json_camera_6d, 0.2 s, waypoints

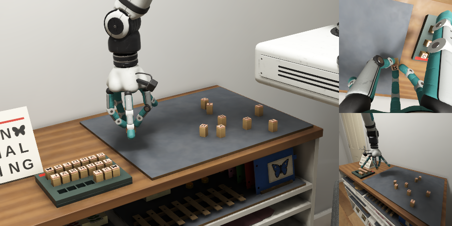R -98 21 1321, 5 93 37, -97 -4 23, 17, tips 0 -15 147, 111 -36 131, 10 14 146, -10 14 147, -108 -35 134. Base. Camera 1444, -4 -93 -36
{"arm": {"position": [-0.098, 0.021, 1.321], "rotation": [-0.224, 0.371, -0.901, -0.973, -0.041, 0.225], "gripper": 0.017, "thumb": [0.000, -0.015, 0.147], "index": [0.111, -0.036, 0.131], "middle": [0.010, 0.014, 0.146], "ring": [-0.010, 0.014, 0.147], "little": [-0.108, -0.035, 0.134]}, "base": [0.000, 0.000, 0.000]}

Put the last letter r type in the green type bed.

{"arm": {"position": [-0.159, 0.050, 1.225], "rotation": [-0.549, 0.325, -0.770, -0.835, -0.167, 0.524], "gripper": 0.014, "thumb": [0.000, -0.013, 0.146], "index": [0.111, -0.036, 0.131], "middle": [0.009, 0.013, 0.146], "ring": [-0.009, 0.012, 0.146], "little": [-0.110, -0.036, 0.131]}, "base": [0.000, 0.000, 0.000]}
